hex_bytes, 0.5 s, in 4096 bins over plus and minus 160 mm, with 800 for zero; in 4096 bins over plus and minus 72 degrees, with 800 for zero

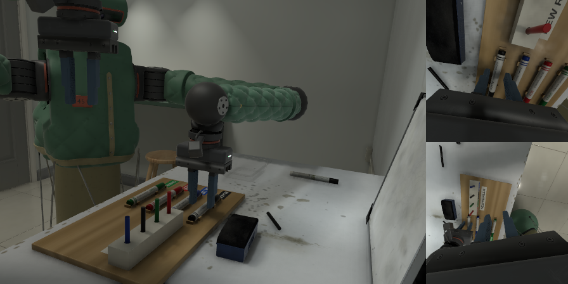R -214 55 541, 0 100 0, -100 0 1, 26. L -10 275 661, 0 100 0, -91 0 40, 32. Base. Camera 320, 1 22 98, 100 -5 0

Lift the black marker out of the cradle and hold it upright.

800800800800800800C3D80A7FA8C9800800807C55800800800
